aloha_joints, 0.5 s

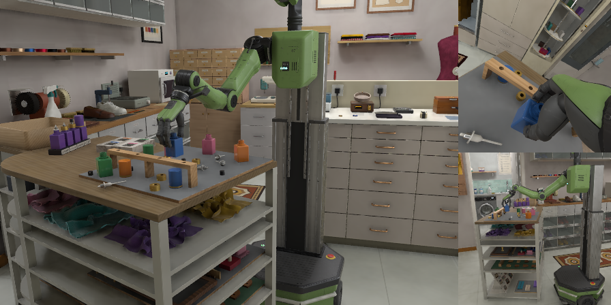R joints 49 8 66 -80 9, 714 -242 994, -2 1 -100, 97 -23 -2, 39, tips 15 19 124, 24 72 125, 7 74 125, -10 42 56. Torso joints 750. Base. Camera 1808 418 1260, -90 -38 -24, -38 92 -2
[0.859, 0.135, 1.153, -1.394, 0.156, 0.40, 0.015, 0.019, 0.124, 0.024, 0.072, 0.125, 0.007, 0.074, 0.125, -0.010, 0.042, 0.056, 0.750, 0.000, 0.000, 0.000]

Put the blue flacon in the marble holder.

[0.866, 0.306, 1.100, -1.409, 0.354, 0.25, 0.016, 0.038, 0.120, 0.023, 0.062, 0.123, 0.006, 0.063, 0.122, -0.010, 0.042, 0.057, 0.750, 0.000, 0.000, 0.001]
